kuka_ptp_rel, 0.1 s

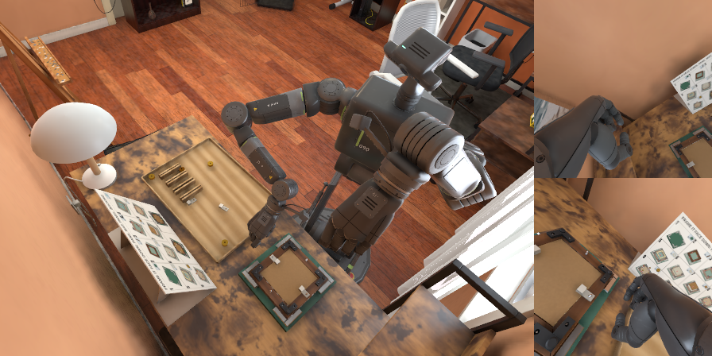R joints 68 50 -94 119 28 -75 89, 442 -184 90, 1 0 -100, 99 -13 1, 14, tips 18 26 106, 17 68 108, 6 44 74, -10 40 66, -22 39 60. L joints 121 -1 -56 33 65 -98 18, 581 34 621, 0 0 -100, -97 25 0, 6, tips 17 -32 106, 18 -62 108, 6 -43 74, -10 -41 66, -22 -39 59. Torso joints 320. Base. Camera 893 35 1145, -53 -27 -81, -56 82 8

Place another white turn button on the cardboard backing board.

R: PTP_REL {A1 -0.31, A2 4.57, A3 -0.10, A4 0.86, A5 0.05, A6 3.97, A7 -2.86}
R: GRIP(14.5)
L: GRIP(5.6)
